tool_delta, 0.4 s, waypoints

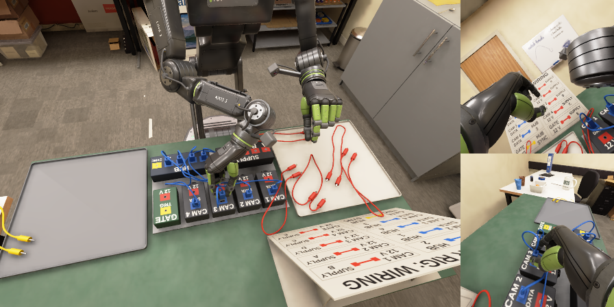R 5 529 236, 6 84 -54, -97 -6 -21, 3, tips 15 35 125, 16 61 126, 7 45 62, -10 43 56, -22 42 51. L 215 397 328, -1 68 -73, 3 73 68, 12, tips 15 -27 124, 15 -66 125, 6 -43 74, -10 -41 66, -21 -39 59. Base. Camera 625, 4 82 56, 100 -5 0

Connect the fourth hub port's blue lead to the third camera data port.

R500500501500491499497t502510497i502488496m500500501r500500500l501499501 L500500500500500500501t500500500i500500500m500500500r500500499l501501499 B500500500
